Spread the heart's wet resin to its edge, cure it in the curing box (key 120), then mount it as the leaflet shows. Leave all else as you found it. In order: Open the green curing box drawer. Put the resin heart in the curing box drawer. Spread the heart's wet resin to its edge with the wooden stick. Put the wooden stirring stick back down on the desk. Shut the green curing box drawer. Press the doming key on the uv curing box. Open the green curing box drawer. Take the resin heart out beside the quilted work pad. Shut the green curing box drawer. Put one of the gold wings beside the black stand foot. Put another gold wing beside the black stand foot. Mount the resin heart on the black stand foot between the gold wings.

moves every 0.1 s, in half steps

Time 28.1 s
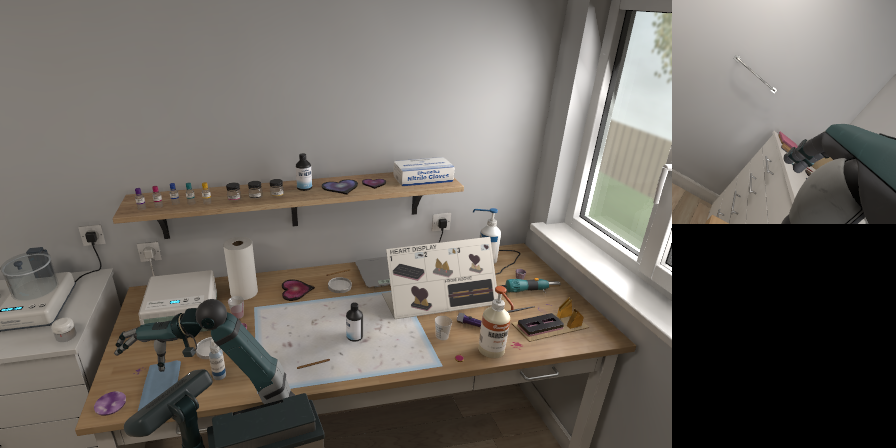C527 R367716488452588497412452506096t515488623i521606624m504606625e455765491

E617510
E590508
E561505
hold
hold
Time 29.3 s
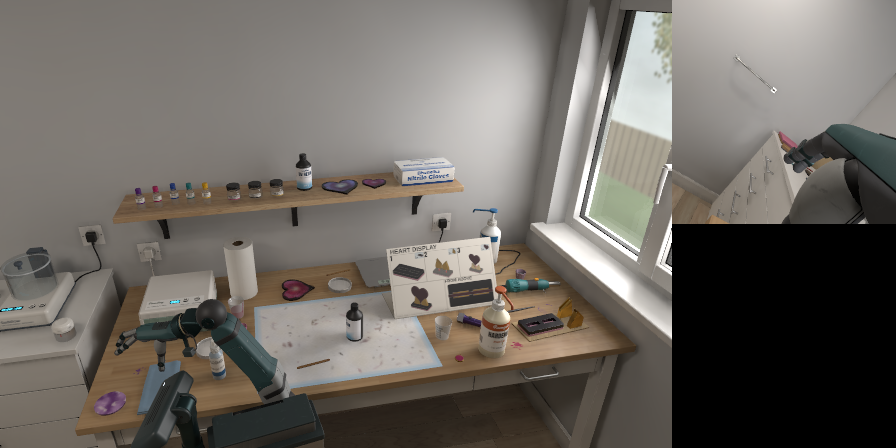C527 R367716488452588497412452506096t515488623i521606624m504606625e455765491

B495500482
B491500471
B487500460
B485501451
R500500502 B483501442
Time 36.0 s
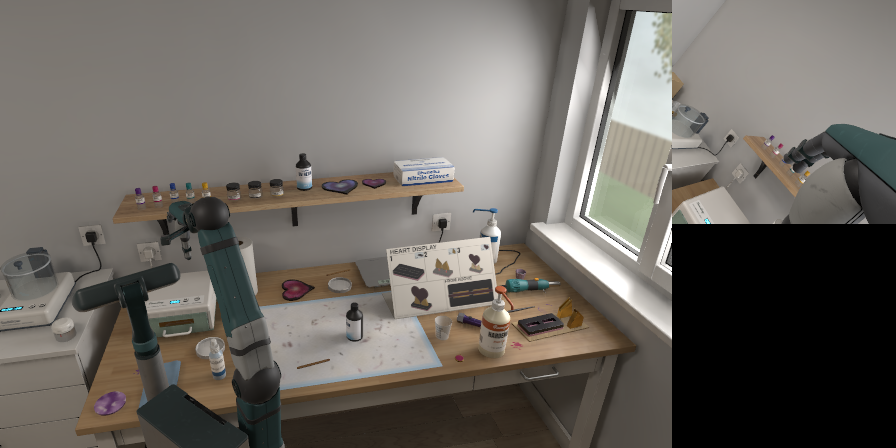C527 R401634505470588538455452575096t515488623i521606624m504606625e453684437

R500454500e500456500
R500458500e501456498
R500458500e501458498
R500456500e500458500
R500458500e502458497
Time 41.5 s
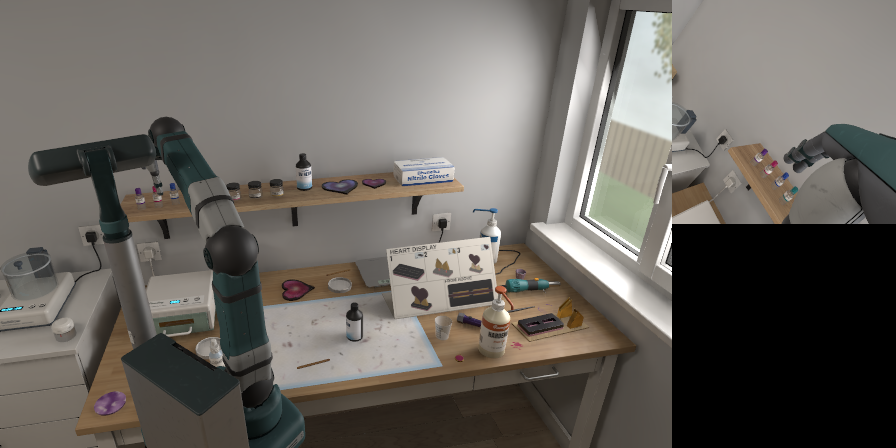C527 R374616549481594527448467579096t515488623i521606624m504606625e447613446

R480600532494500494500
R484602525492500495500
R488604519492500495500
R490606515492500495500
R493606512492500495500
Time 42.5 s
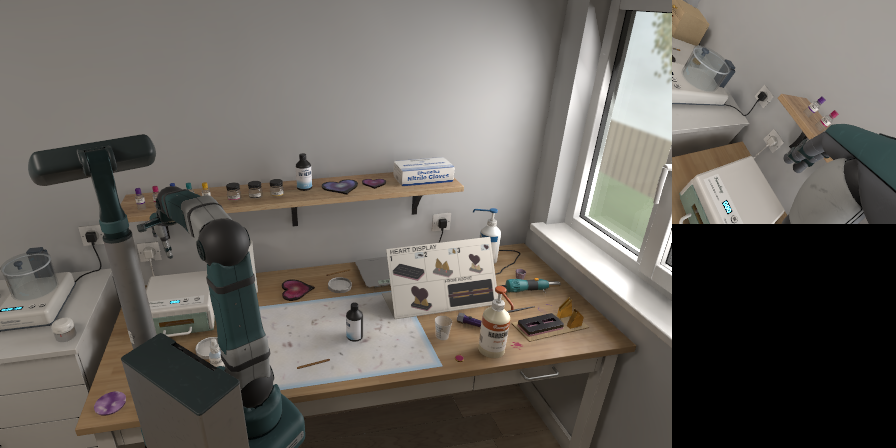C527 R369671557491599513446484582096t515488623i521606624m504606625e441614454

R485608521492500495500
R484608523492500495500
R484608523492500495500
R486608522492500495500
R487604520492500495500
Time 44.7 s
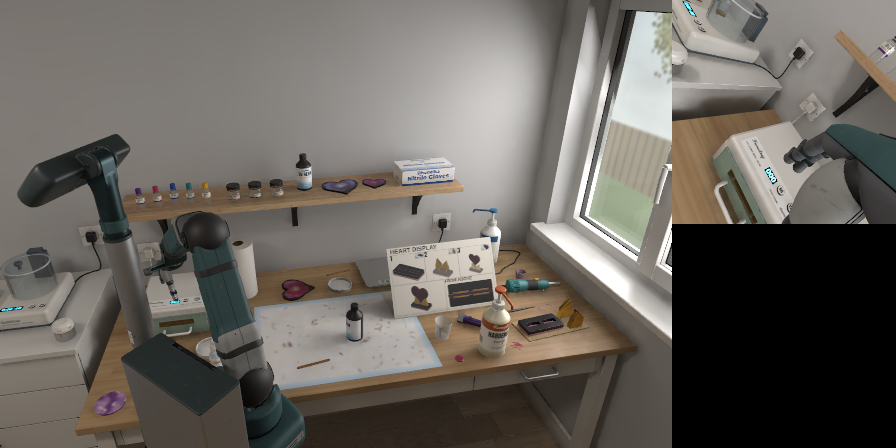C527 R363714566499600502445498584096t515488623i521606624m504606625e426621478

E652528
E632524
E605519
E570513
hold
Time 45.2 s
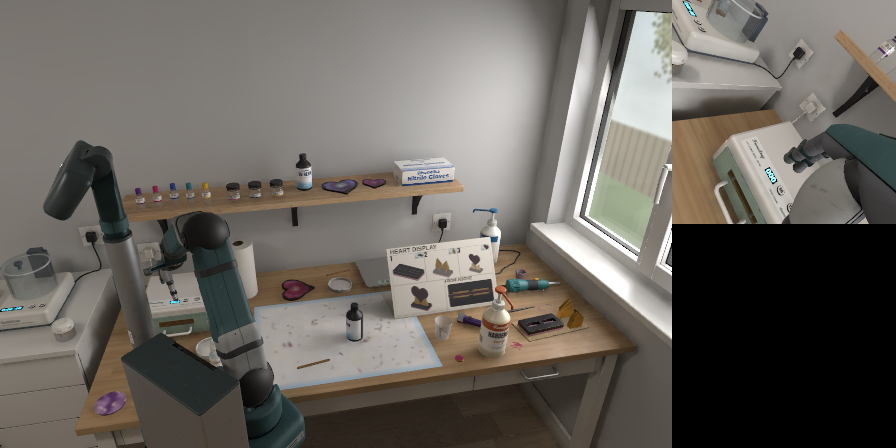C527 R363714566499600502445498584096t515488623i521606624m504606625e426621478

hold
hold
hold
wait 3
E496500
E483499
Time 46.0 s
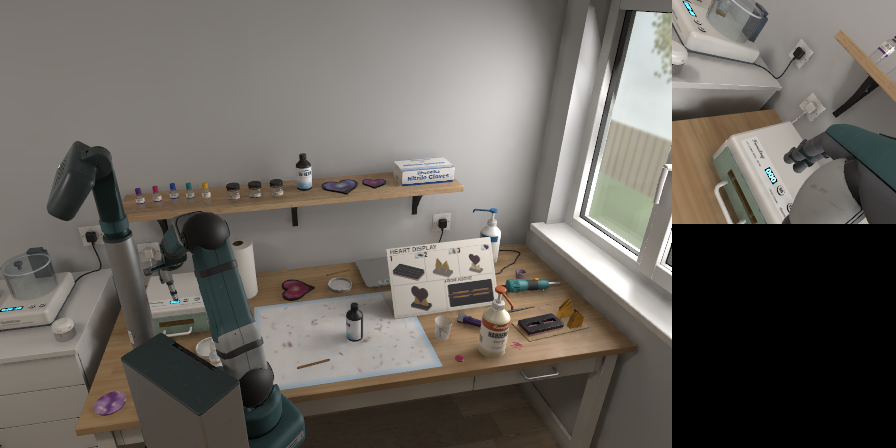C527 R363714566499600502445498584096t515488623i521606624m504606625e426621478

E463498
E439497
E414496
E390494
E369493
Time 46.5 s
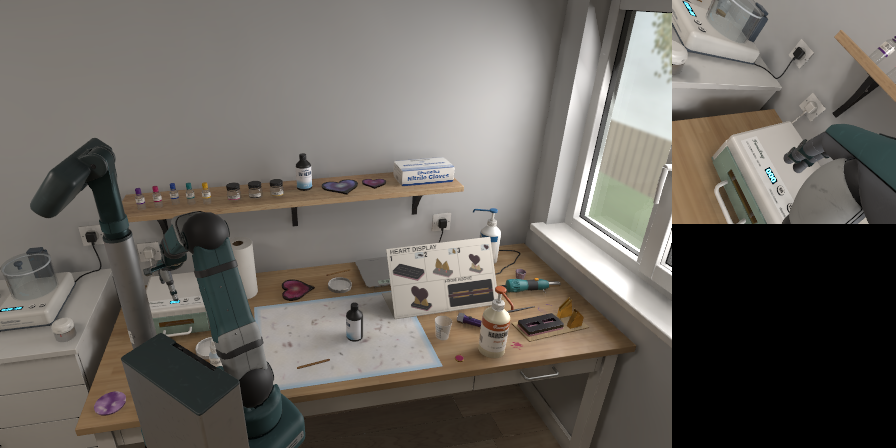C527 R363714566499600502445498584096t515488623i521606624m504606625e426621478

E350492
E335492
E322491
E314491
E310490
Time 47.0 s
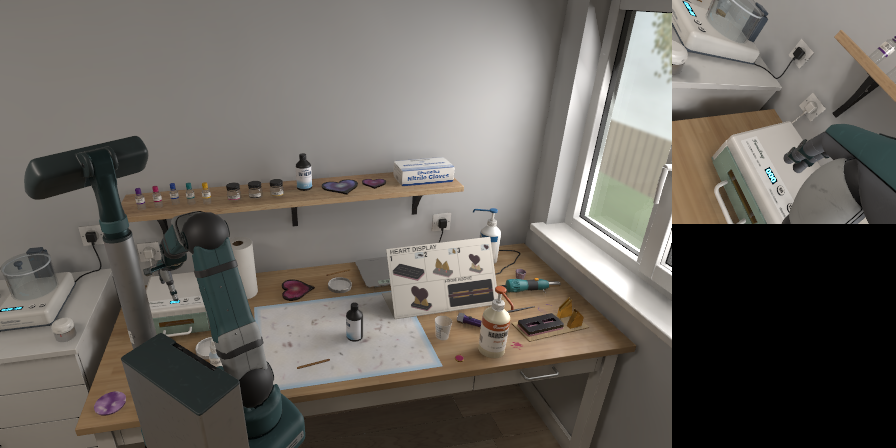C527 R363714566499600502445498584096t515488623i521606624m504606625e426621478

E310490
E315491
E323491
R500500498 E335492
E350492
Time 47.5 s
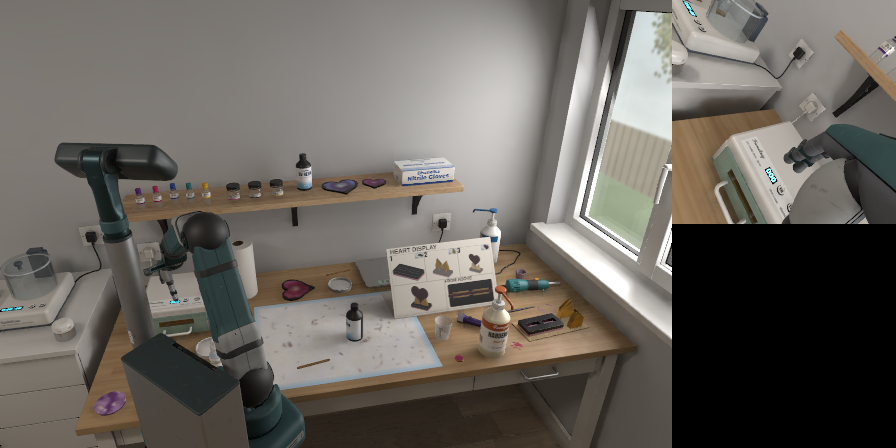C527 R363714566499600502445498584096t515488623i521606624m504606625e426621478

E368493
E390495
E414496
E440497
E465498
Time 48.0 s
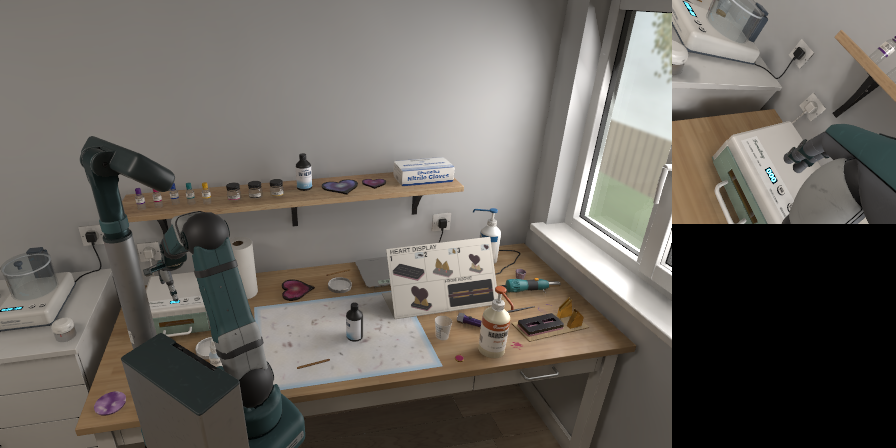C527 R363714566499600502445498584096t515488623i521606624m504606625e426621478

hold
hold
hold
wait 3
B500500499
B498500493
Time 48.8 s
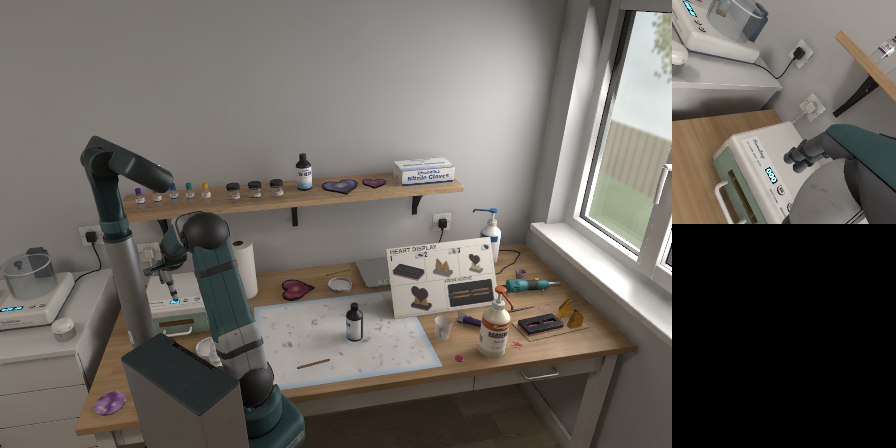C527 R363714566499600502445498584096t515488623i521606624m504606625e426621478

B495500483
B492500471
R501500501 B489500459
B486501448
B483501439
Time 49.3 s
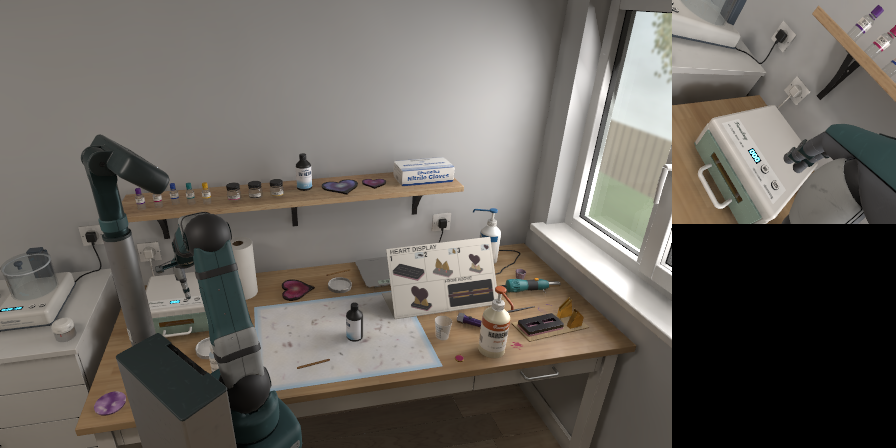C527 R375714570499600502455498589096t515488623i521606624m504606625e428621475

R501498498 B481501432
B479501427
B478502421
B477502418
B477502417
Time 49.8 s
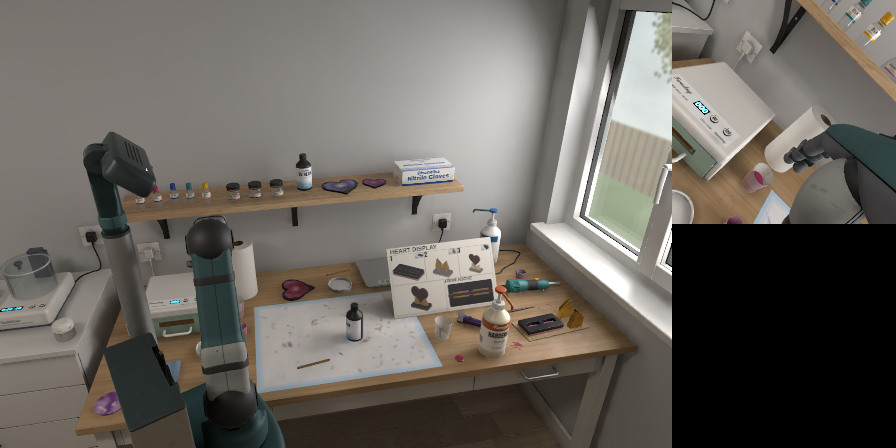C527 R405714574499600502480498598096t515488623i521606624m504606625e431621468

B477502419
B478502420
B479502424
B481501431
B483501439
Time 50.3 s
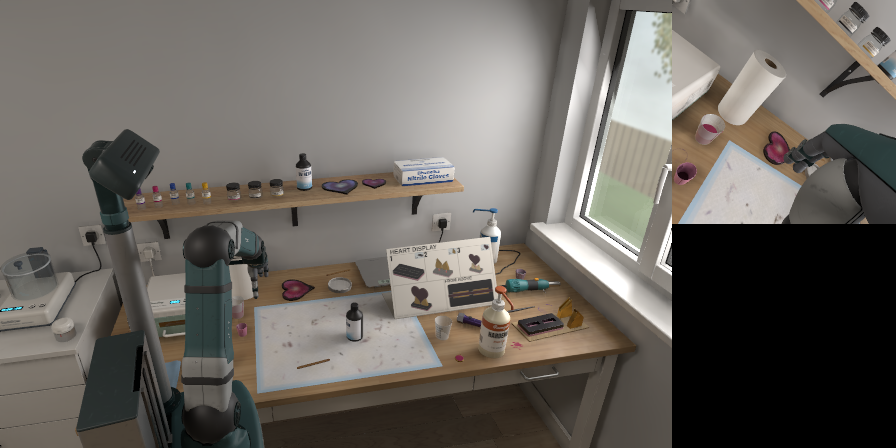C527 R436714569500600502508498600096t515488623i521606624m504606625e431621461

B485501447
B487501456
R500500500 B491501468
B495500480
R500500500 B497500491
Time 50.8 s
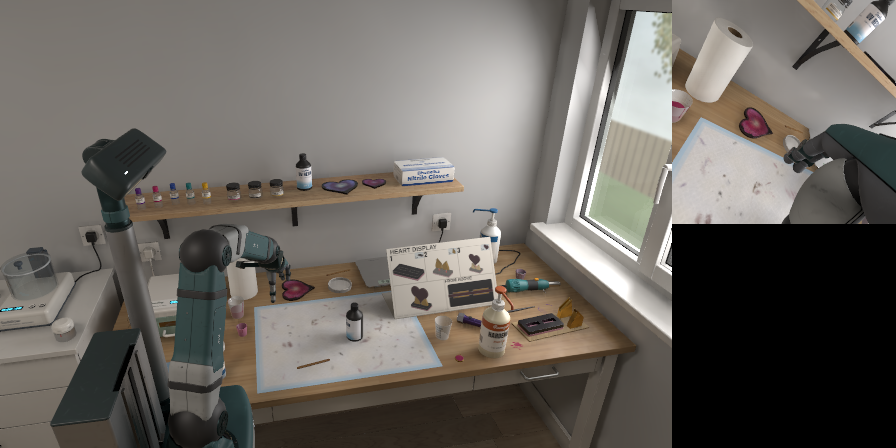C527 R450714563500600502522498598096t515488623i521606624m504606625e431621457

R500500500 B494500497
B486500500
B475500501
B464500501
B455500501
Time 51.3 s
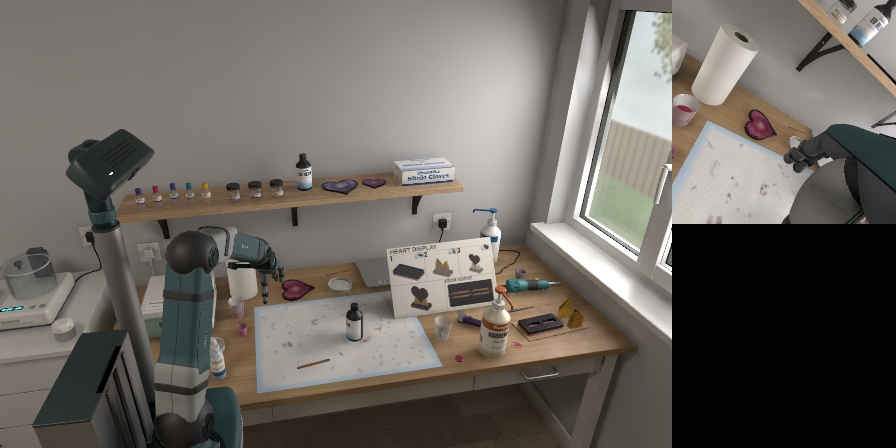C527 R442714562500600502522498597096t515488623i521606624m504606625e422621456

B447500501
B440500501
B434500500
B431500500
B428500500
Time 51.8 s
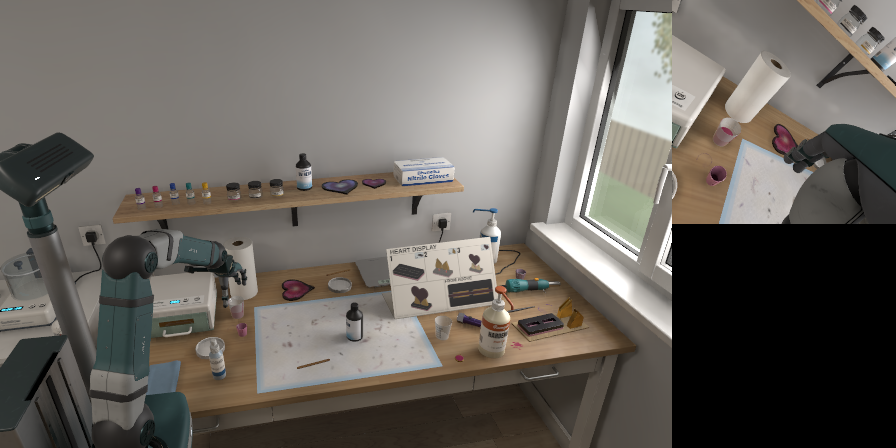C527 R411714558500600502522498597096t515488623i521606624m504606625e391621452

B428500500
B429500500
B432500500
B436500499
B442500499
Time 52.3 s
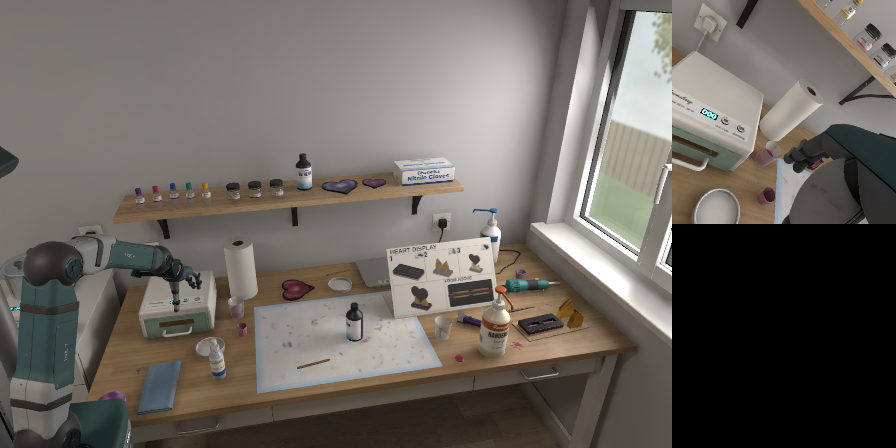C527 R376714554500600502522498597096t515488623i521606624m504606625e356621448

B450500499
B459500500
B469500500
B480500500
B490500500
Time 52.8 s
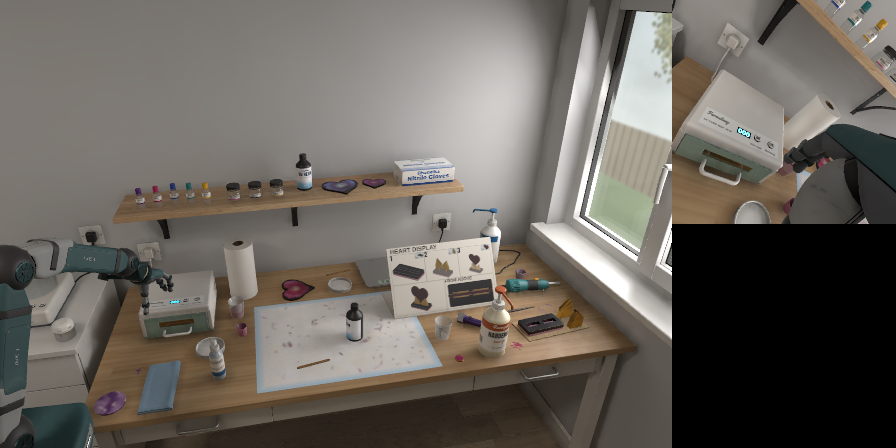C527 R356714552500600502522498597096t515488623i521606624m504606625e336621445

hold
hold
hold
hold
Rt502501500i500501499 B500500500
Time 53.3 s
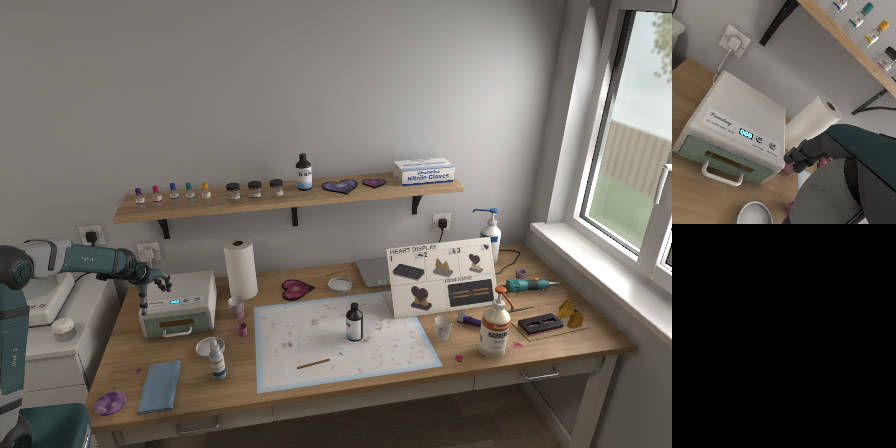C527 R356714552500600502522498597096t515488623i521606624m504606625e336621445

Rt527518502i501506497m500506499
Rt554548492i503523488m500519496
Rt556575473i504530481m500533487
Rt524588456i504526480m500533484
Rt488571459
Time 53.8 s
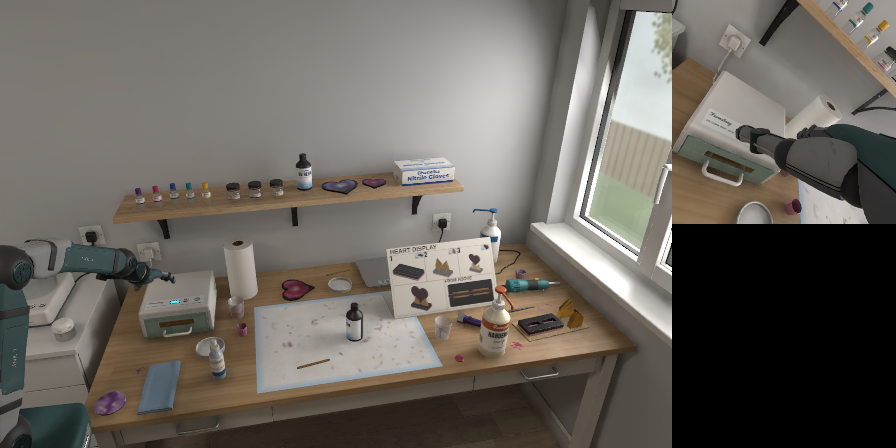C527 R356714552500600502522498597049t579576590i526637604m504643611e336621445

Rm500511491
Rt484516492i501501499
Rt493501502i501494506m500485510
Rt493491512i502483514m501430518
Rt487484516i502479516m501397484
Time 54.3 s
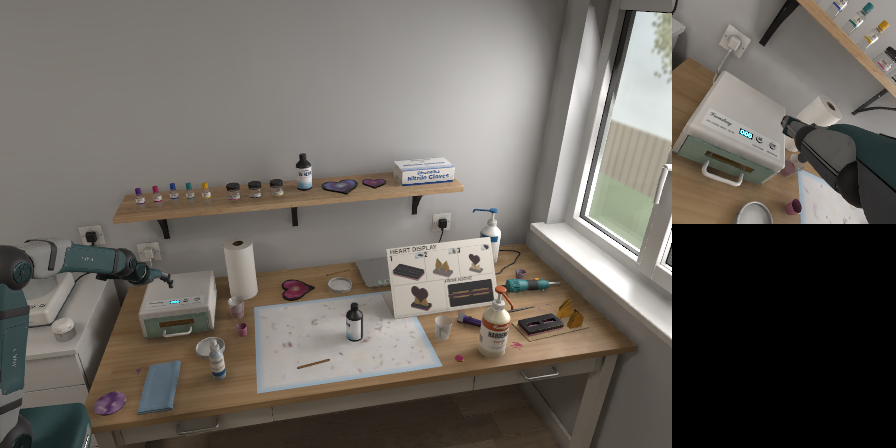C527 R356714552500600502522498597000t552593588i528625613m505577622e336621445

Rt479483513i501478514m501417447
Rt481486507i501485508m500462446
Rt488492503
Rt496497500i500497501m500499493
Rt500497501m500501494
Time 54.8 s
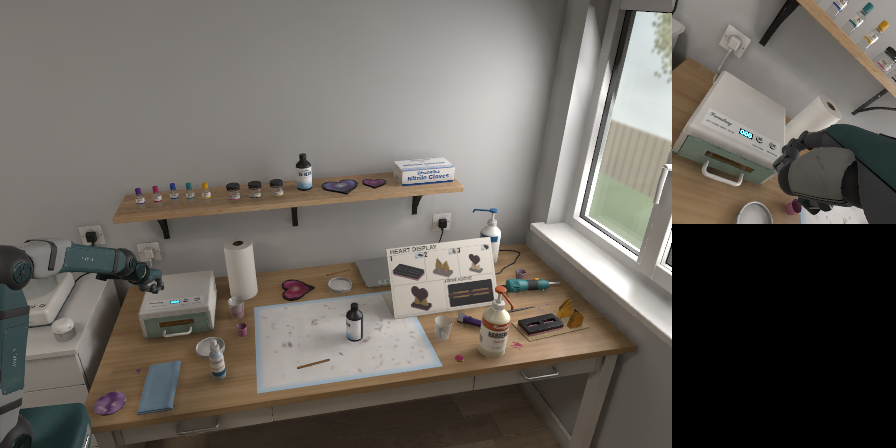C527 R356714552500600502522498597000t533580594i529610621m505539568e336621445

R502506500t500498500
R506522502498502500500
R510544504498504502500
R514568506496506502500
R518588506496506504500
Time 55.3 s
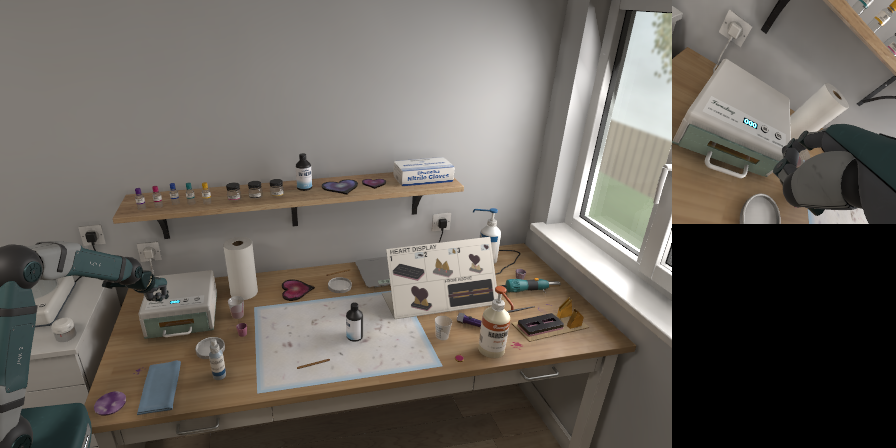C527 R358725552499600500525500597000t533578594i529610621m505540564e337623450

R520598508494506504500
R520602510494506504500
R522602510496506504500
R522600508496508504500
R522594506496506504500
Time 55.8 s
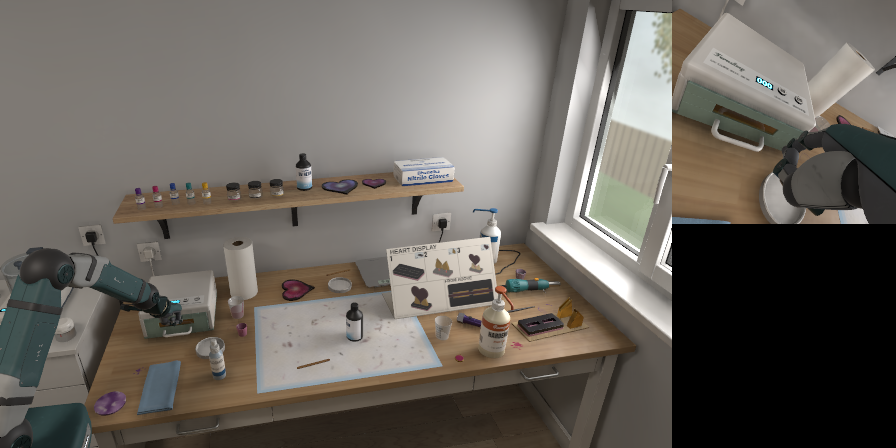C527 R363750555495600495531506595000t533578594i529610621m505540564e343634465

R518584506496506502500
R514564506498504502500
R510540502
R504518500500502500500
hold
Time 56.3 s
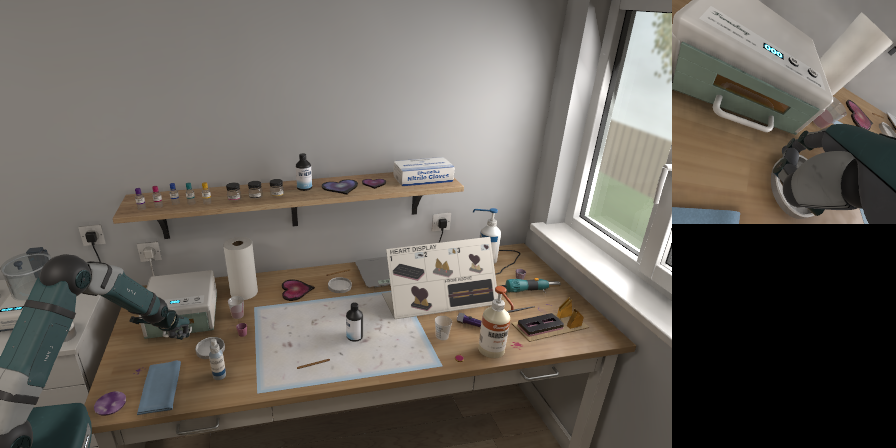C527 R365762555493600493534509594000t533578594i529610621m505540564e346642473

hold
hold
R500514498
R500530498
R500546498
R500552500
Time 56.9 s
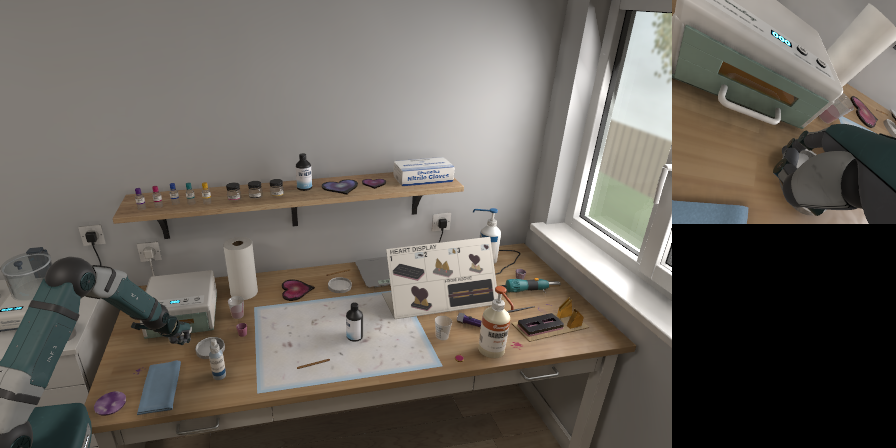C527 R365769555493600493534509594000t533578594i529610621m505540564e347645476

R500548498
R500536498
R500520498
hold
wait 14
R500502500
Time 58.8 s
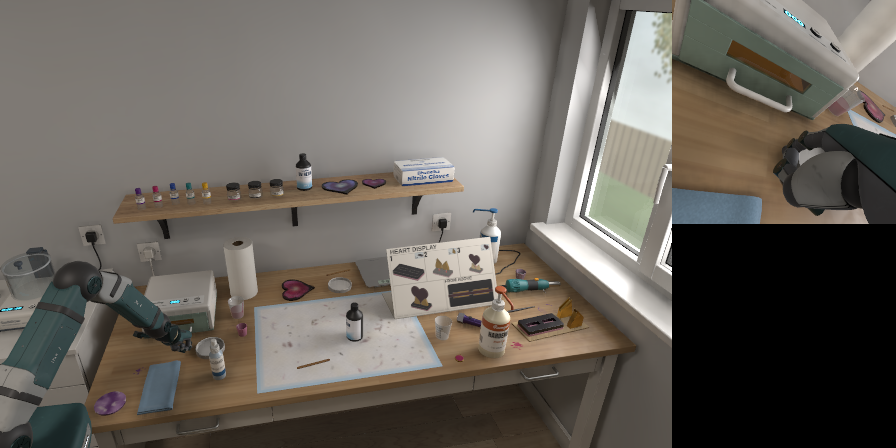C527 R365776555493600493534508594000t533578594i529610621m505540564e348650479

R500504500
R500506500
R500506500
R500506500
R500506500
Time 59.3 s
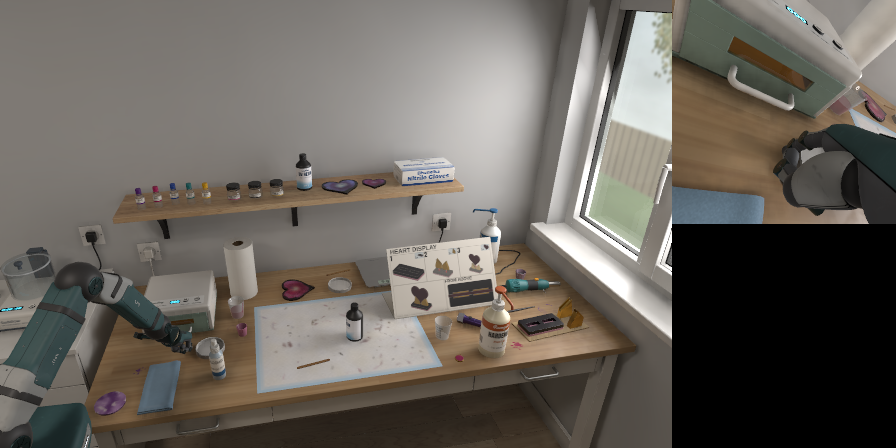C527 R365777555493600493534508594000t533578594i529610621m505540564e348651480

R500506500
R500504500
R500504500
R500506498
R500506498
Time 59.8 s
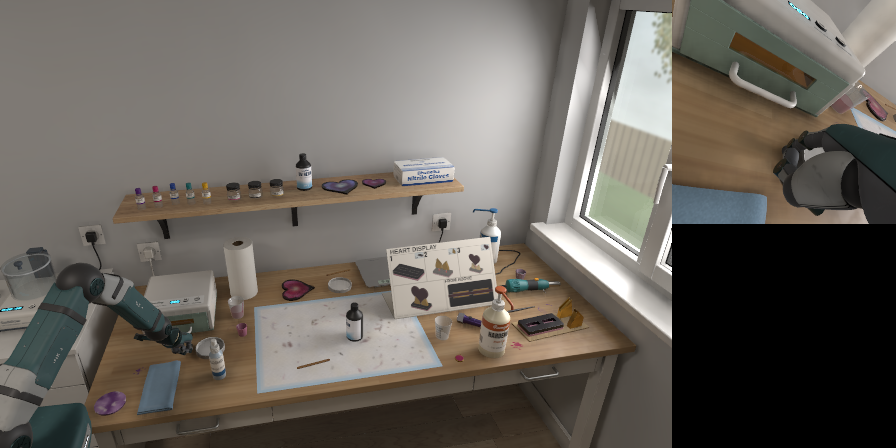C527 R365779555493600493534508594000t533578594i529610621m505540564e348652481

R500506500
R500506500
Ri500499500
hold
R500500500
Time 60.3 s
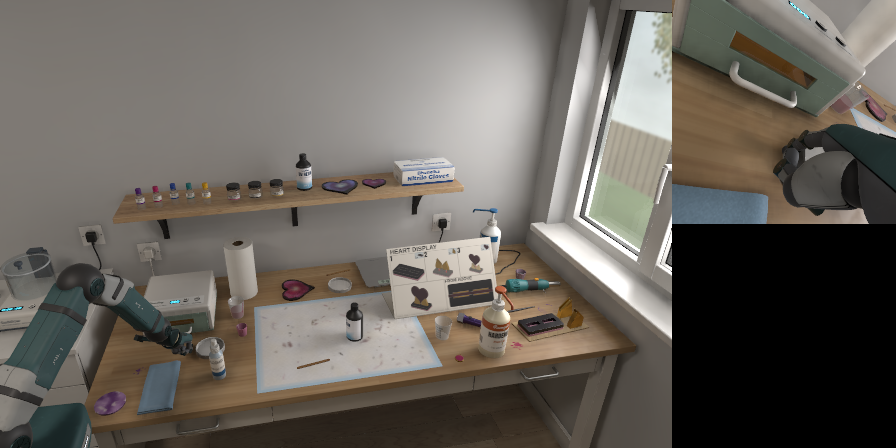C527 R365779555494600494534507594000t533578594i529610621m505540564e348653481

hold
hold
hold
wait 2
R512498498498500500500
R524494497496502500500i500499501
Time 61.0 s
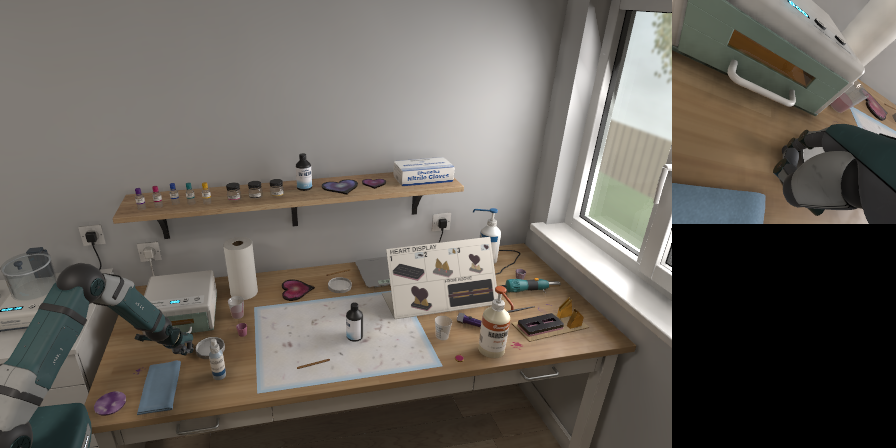C527 R367779555494600493534509594000t533578594i529610621m505540564e349652481

R534494499498506500500
R536498499500506500500
R538500499500506500500
R540500499500506500500i500501499
R540500499500508500500
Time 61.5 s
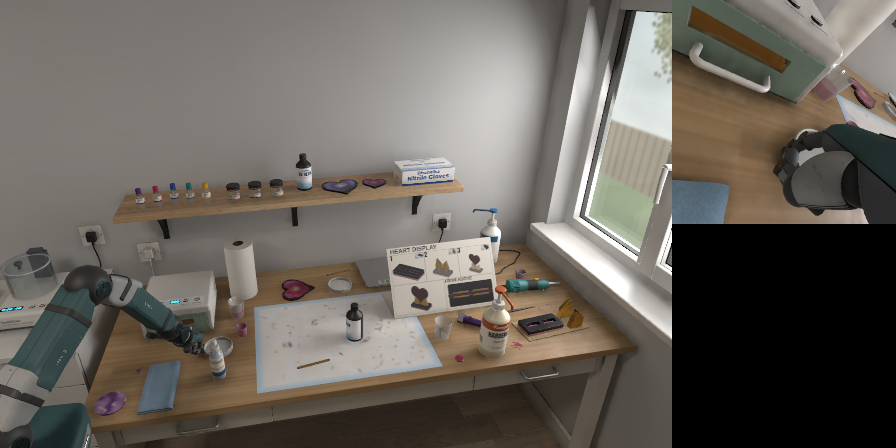C527 R376778555493600493539509592000t533578594i529609622m505540564e353653480

R534496499
R514486500504502498500
R492470498510496496500
R476448497518492490500
R466432499524488487500
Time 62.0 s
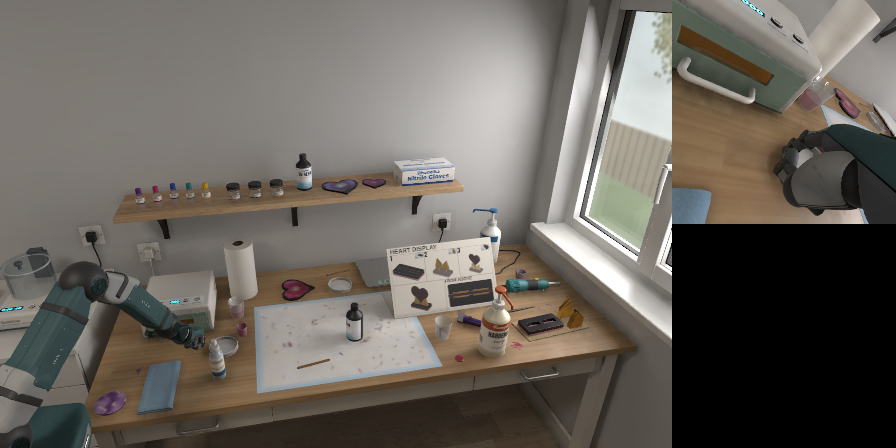C527 R376770555498600502537499593000t533578594i529610621m505540564e352649477

R446436505528486485500
R428450512530482487500
R418462516530482489500
R420468516528482489500
R436476513522486492500
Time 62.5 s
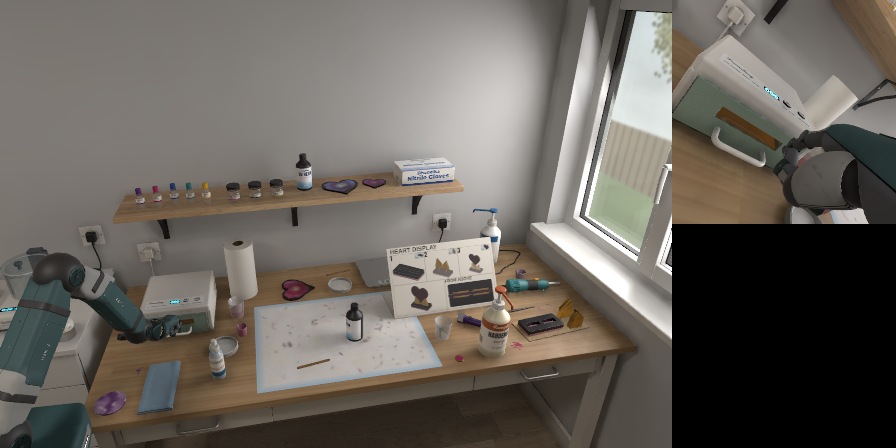C527 R359759559507596527522472594000t533578594i529610621m505540564e343641473

R454484511516490496500
R474492507
R488498502504498500500
hold
hold
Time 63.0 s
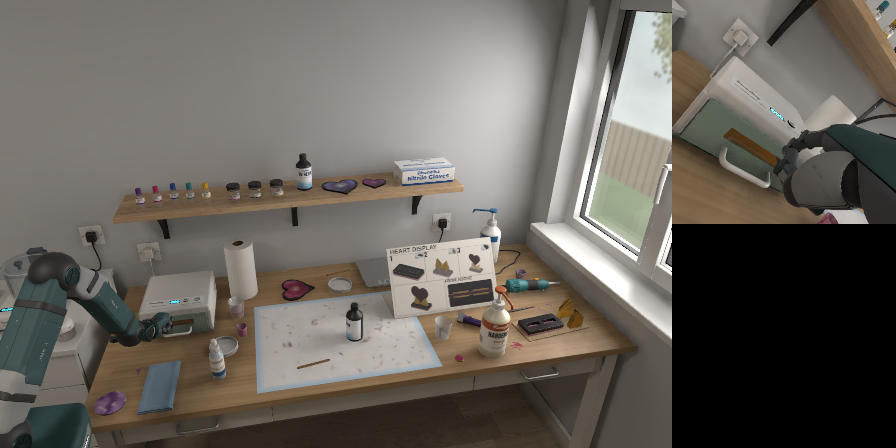C527 R354757560507594533518467593000t533578594i529610621m505540564e341640473

hold
hold
R498514506
R498530516
R497548528502498500500
R497558534
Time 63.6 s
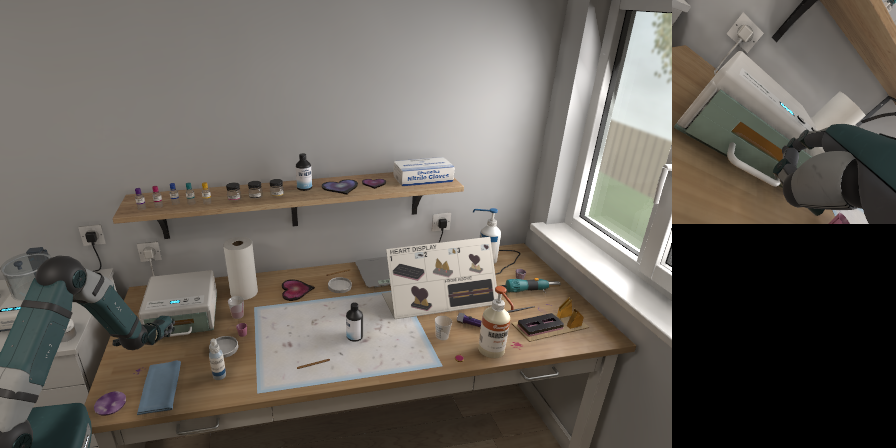C527 R354764564507594533518466593000t533578594i529610621m505540564e341645477

R495562534504498500500
R497560530
R498552518
R500540508
R498532504
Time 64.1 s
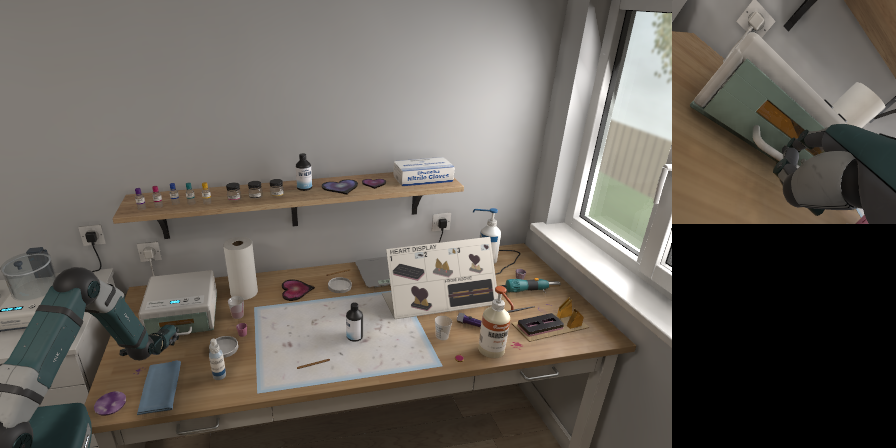C527 R353778570506594534517465592000t533578594i529610621m505540564e342658486

R498526502
R500516500
Ri500499501
hold
R500502500i499497502
R500502498
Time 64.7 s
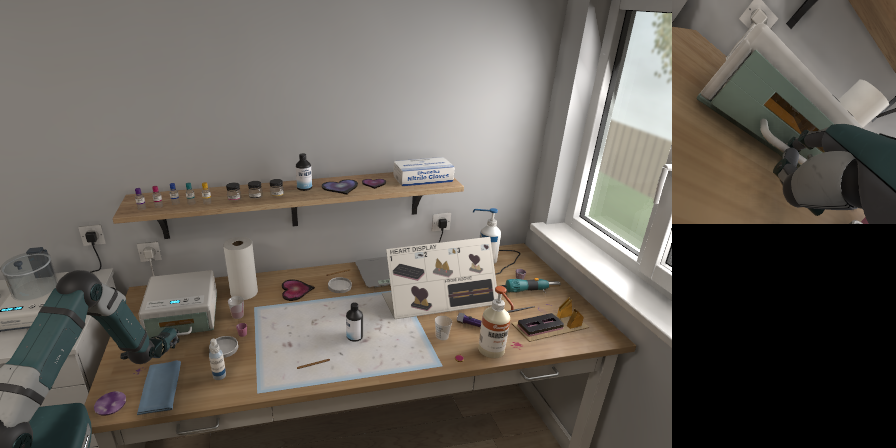C527 R353780570506594535517465592000t533578594i529613621m505540564e342661487

R502502490
R504502480i499497501
R505502466496502500500
R507500452
R511498434494504500500i500495501
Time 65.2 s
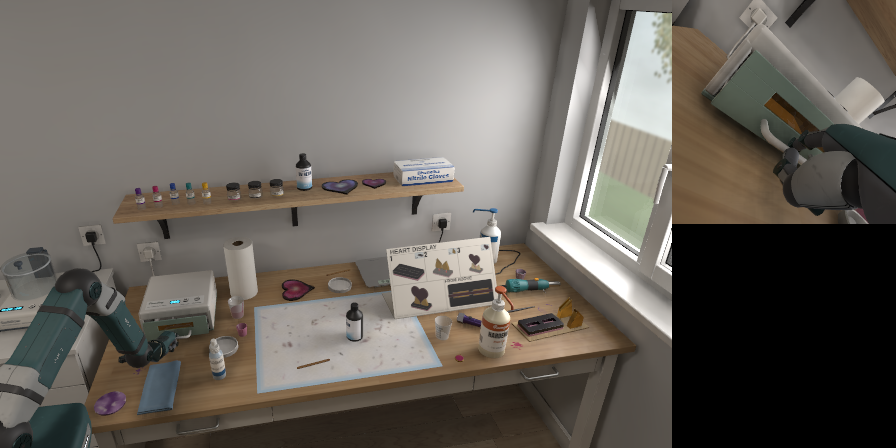C527 R354780564507594534518466592000t533578594i529612621m505540564e343659486

R512498422492506502500i500495502
R512498414490506502500i500495502
R510498414490506502500
R510498414490506502500
R510498414490506502500i499496501
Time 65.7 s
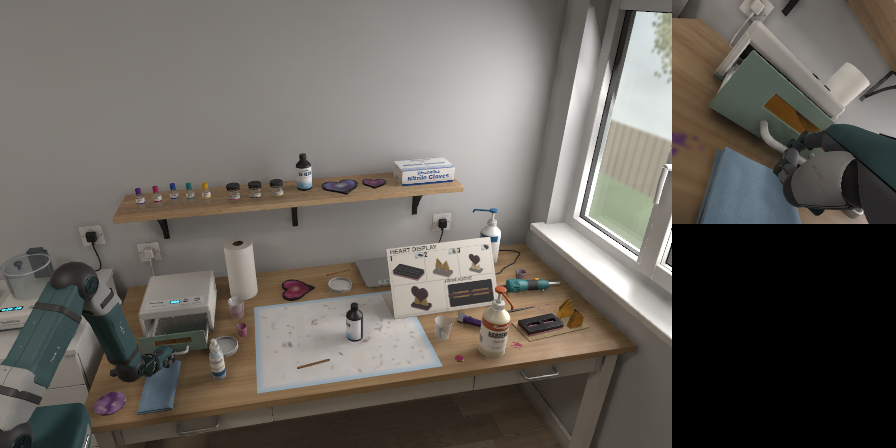C527 R356779543507596527523472593000t533578594i529610622m505540564e345651480

R512498418492506502500
R510498424492506502500
R509498438492506502500
R507498452
R505496470496502500500i501498500
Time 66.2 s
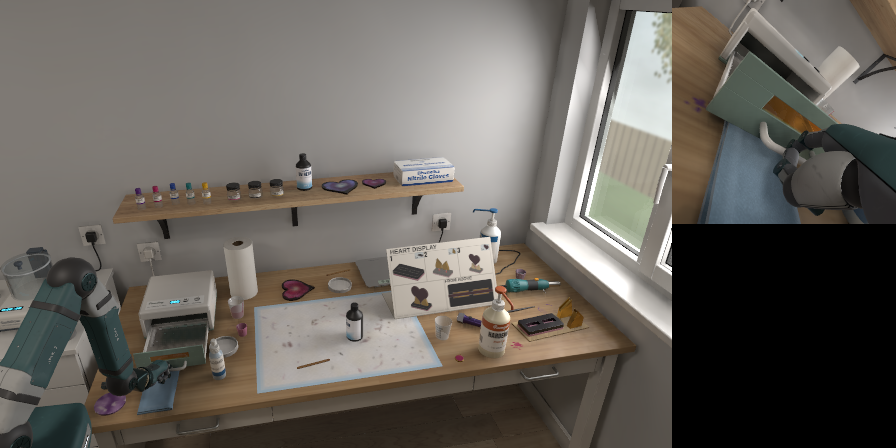C527 R358778526506597522528477593000t533578594i528608622m505540564e348646476

R504490482i501499500
R502470492
R500446496i500499501
R500426498i500502500
R500414498
